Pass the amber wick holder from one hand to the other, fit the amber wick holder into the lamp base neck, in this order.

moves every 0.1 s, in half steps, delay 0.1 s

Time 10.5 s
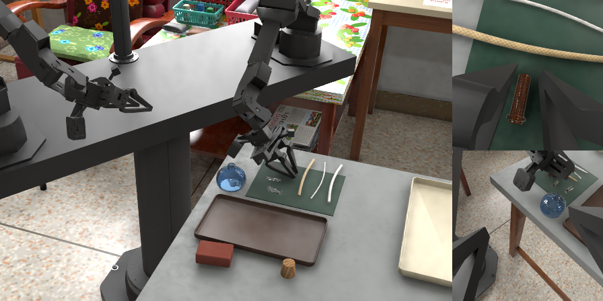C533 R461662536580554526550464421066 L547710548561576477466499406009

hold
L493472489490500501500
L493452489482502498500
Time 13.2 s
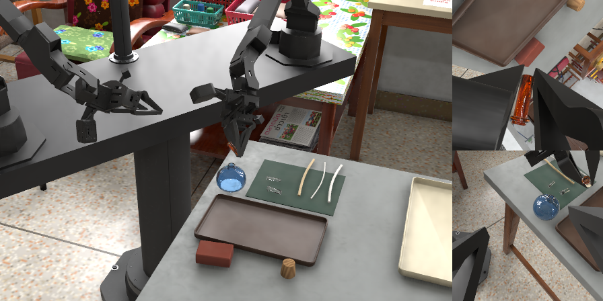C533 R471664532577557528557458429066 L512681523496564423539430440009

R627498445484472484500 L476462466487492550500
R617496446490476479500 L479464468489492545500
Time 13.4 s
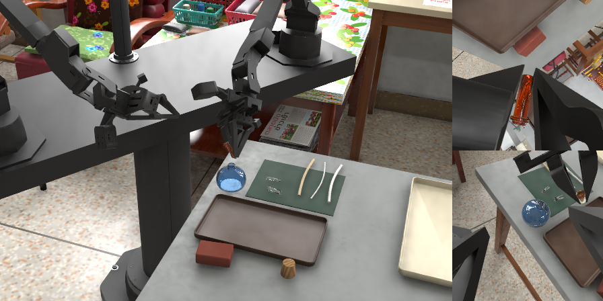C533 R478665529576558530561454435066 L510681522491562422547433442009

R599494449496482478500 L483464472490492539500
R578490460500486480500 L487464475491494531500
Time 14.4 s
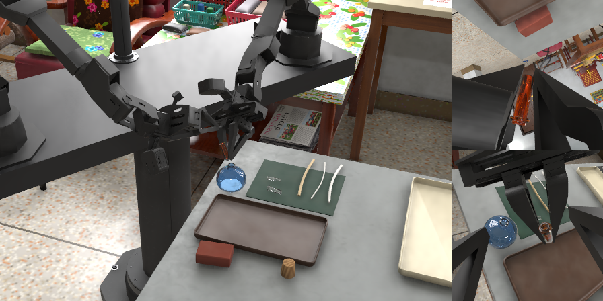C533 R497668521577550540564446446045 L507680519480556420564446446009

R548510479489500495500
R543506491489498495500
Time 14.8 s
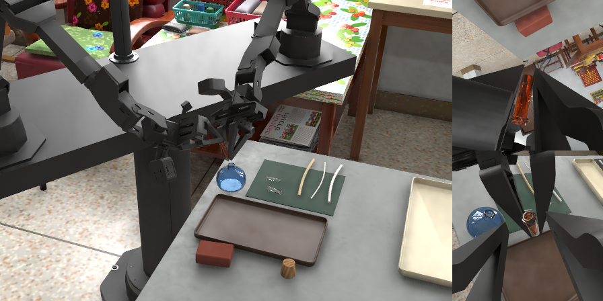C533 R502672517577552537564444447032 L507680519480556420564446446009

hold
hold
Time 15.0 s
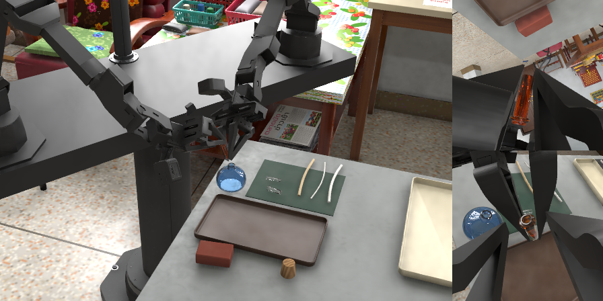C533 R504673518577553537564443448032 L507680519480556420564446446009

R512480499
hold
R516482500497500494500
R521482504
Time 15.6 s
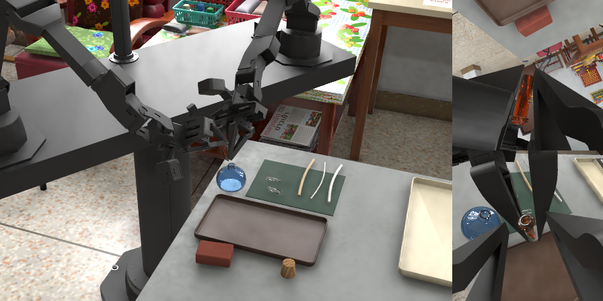C533 R504673518577553537564443448032 L507680518480556420564446446009

hold
R514480501
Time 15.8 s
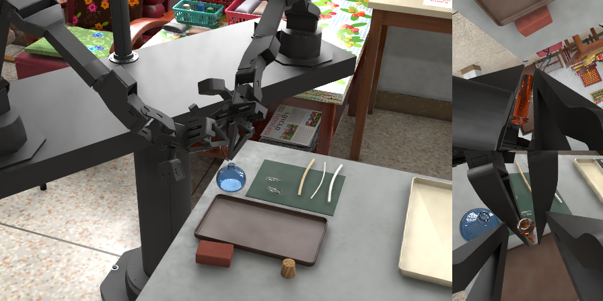C533 R505674519577552537564443448032 L507680518480556420564446446009

hold
R512480501498500496468
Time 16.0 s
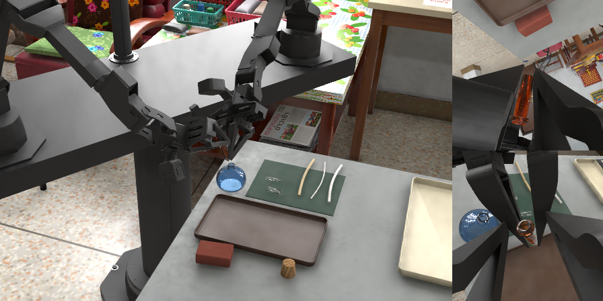C533 R505674518577552537564443448032 L507680518480556420564446446009

L501468490
hold
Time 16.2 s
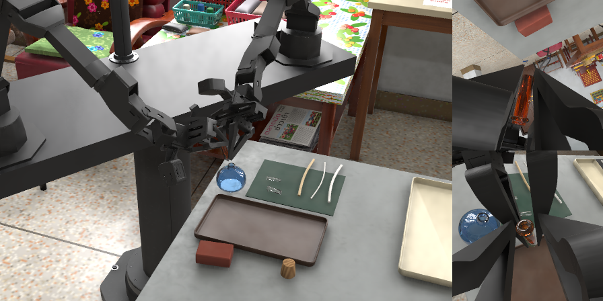C533 R506674518577553537564443448013 L507680518480556419565446446009

R510478501499500494500
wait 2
L499468490494500503527
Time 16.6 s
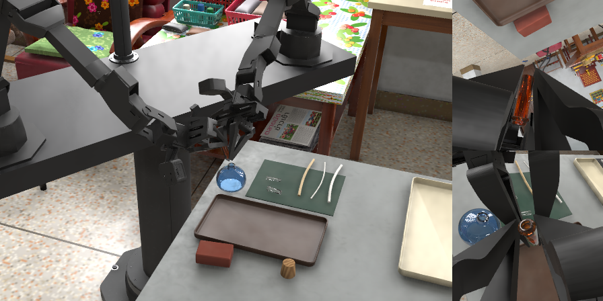C533 R506674518577553537564443448013 L507680518480556419565446446009

hold
hold
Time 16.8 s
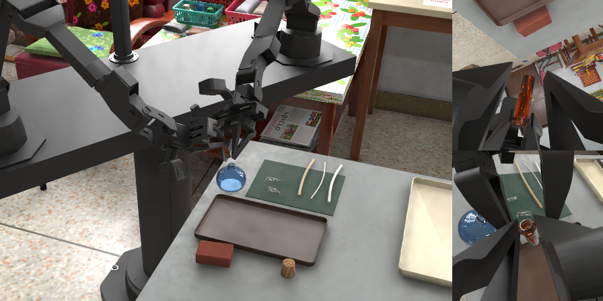C533 R506674518577552537564443448013 L507680518480556420565446446036

L499468490
L501468494
L517466510498498500500
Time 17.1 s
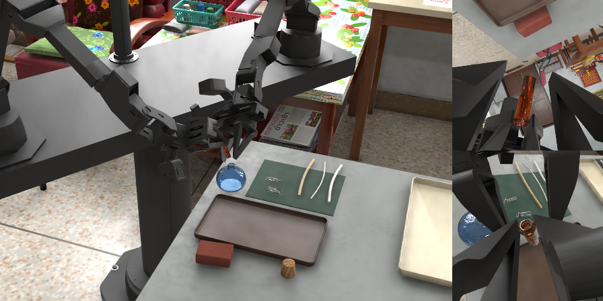C533 R506674518577552537564443448013 L507681518480556420565446446036

L536466532502496500530
L553460565508496497500
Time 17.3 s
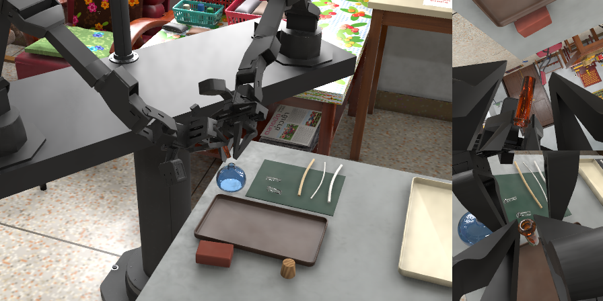C533 R506674518577552537564443448013 L507683520480558421564446445036

R508480503500500496500 L561448586508496497500
R505480506504504500500 L551448603510498497500
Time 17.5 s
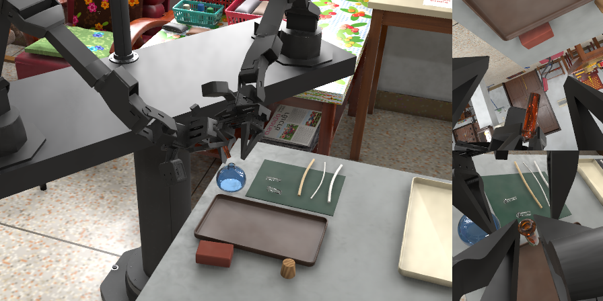C533 R506674518577552537564443448013 L511683526482561423564448443066

R499480508512510503500 L536454615510500497500
R495482511521516506500 L525456620508502497500
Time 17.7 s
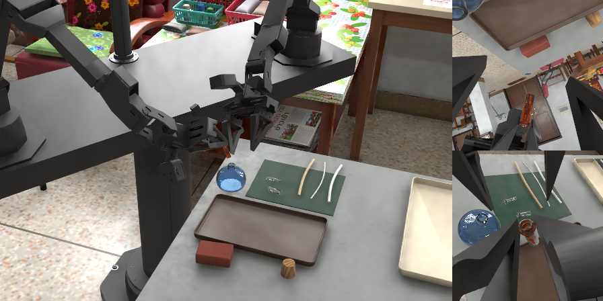C533 R506674518577553537564444447013 L515683532483564425564449442066

R492484515527520509500 L519460621508504497500
R493482515529524511500 L508462612506508497500
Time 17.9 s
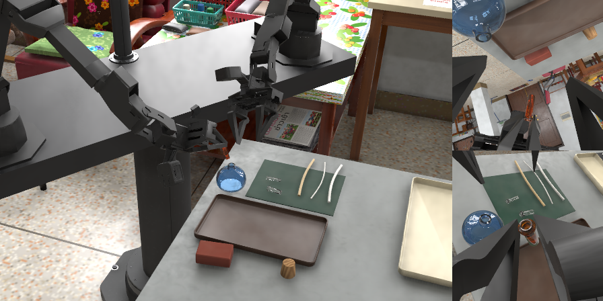C533 R505675519576553536563451440013 L519682544485569429563451439066

R495482515531524511500 L500464599504508498500
R495482515531524511500 L496466577500508500500
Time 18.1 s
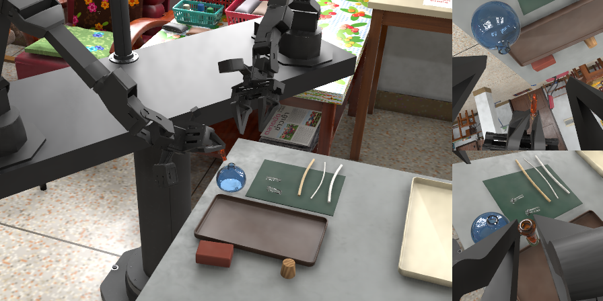C533 R504676520576554536561458433013 L520682551485571431562452437066

R495484515531526511500 L494466557498506500500
R497484514531526513500 L493468533
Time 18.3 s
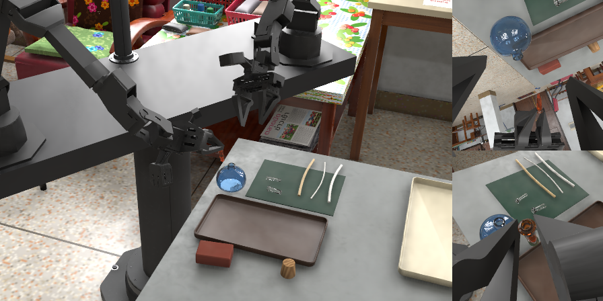C533 R503678521576554536557470424013 L520681559484573434560453435066

R497484514531526513500 L493468515
R497484514529524509500
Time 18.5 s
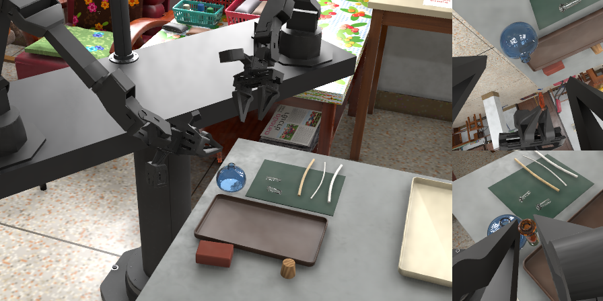C533 R502679522576555535553480417013 L520681562484574434559454434066

R497482512525520507500
R499478510519516504500
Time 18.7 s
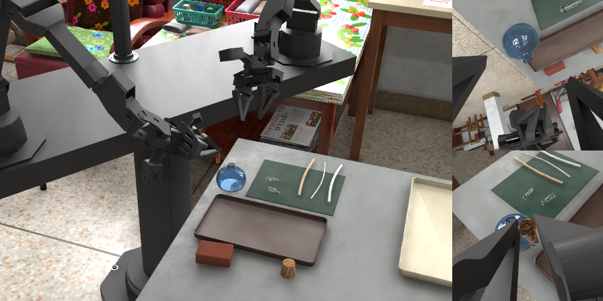C533 R502680522575556535549488414013 L520681563484574434559454434066

R501476508514512503500
hold
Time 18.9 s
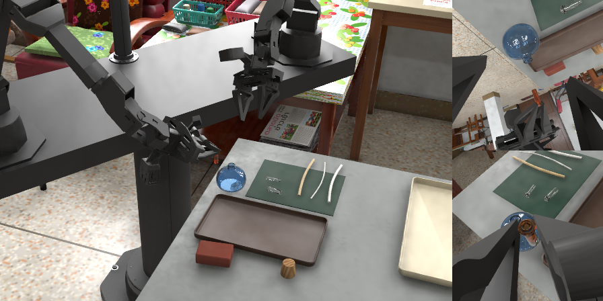C533 R501681523575556534544496410013 L520681563484574434559454434066

hold
hold
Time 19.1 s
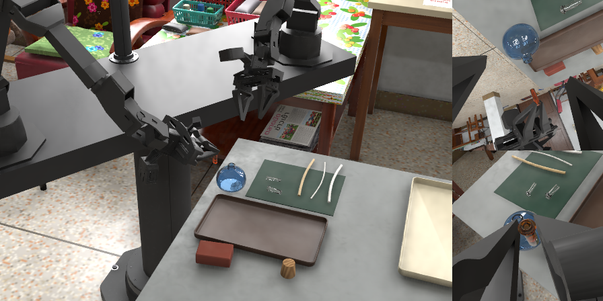C533 R501681523575556534542499409013 L520681563484574434559454434066

R521476512499500492500
R537484522499498490500
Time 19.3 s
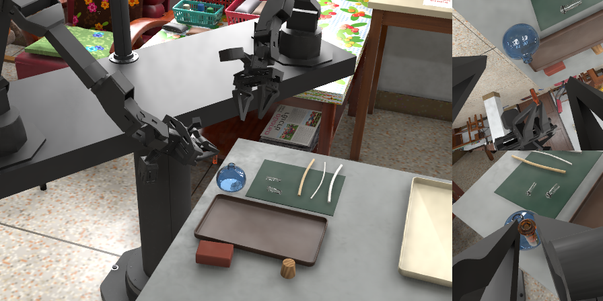C533 R501681523575556534542499409013 L520681563484574434559454434066

R550494537
R557506546499496492500
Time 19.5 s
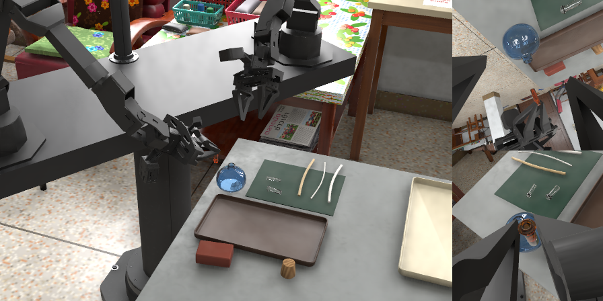C533 R503681525576555534542499409013 L520681563484574434559454434066

R555510545
R548508537
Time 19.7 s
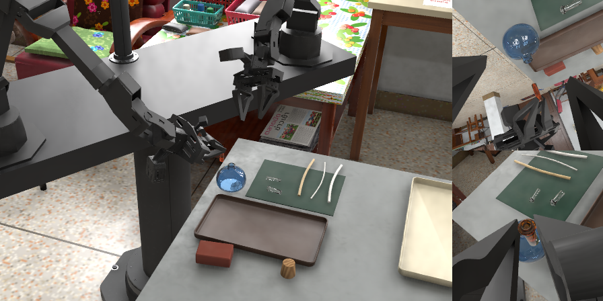C533 R506684528576555535543499410013 L520681563484574434559454434066

R537504526499500494500
R528498515499502494500
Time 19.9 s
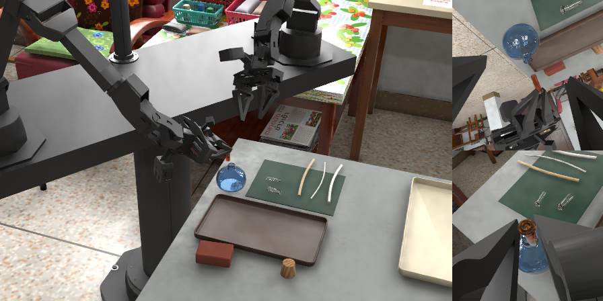C533 R509686532576555536543499410013 L520681563484574434559454434066

hold
hold
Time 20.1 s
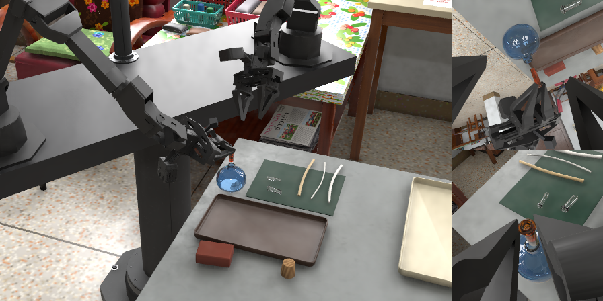C533 R510687533576555535542499409013 L520681563484574434559454434066

hold
hold
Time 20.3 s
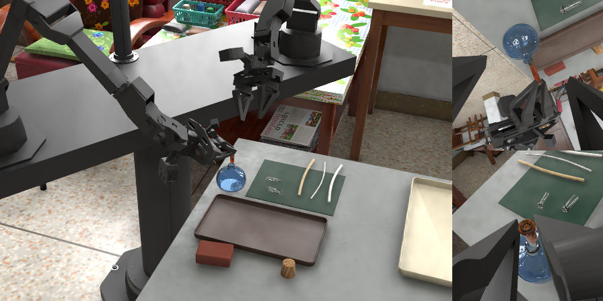C533 R510688533576555535542500409013 L520681563484574434559454434066

R510486503502500496500
R508492503506502497500
R506494503
